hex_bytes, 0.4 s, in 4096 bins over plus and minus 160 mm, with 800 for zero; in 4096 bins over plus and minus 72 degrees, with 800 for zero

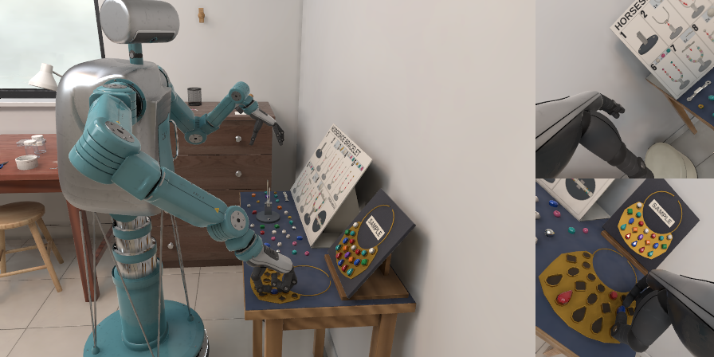R 26 577 747, 0 100 1, 100 0 6, 5, tips 18 32 107, 18 60 108, 6 45 63. L 1 423 1495, 0 100 0, -100 0 -8, 96, tips 15 12 123, 21 -106 124, 4 -106 125. Base. Camera 581, 1 36 93, 100 -2 0

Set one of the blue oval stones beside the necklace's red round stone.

802800794800800800ED77FA7A68267E9863826800800800800800800800800800000800800800800800800800800800800800800
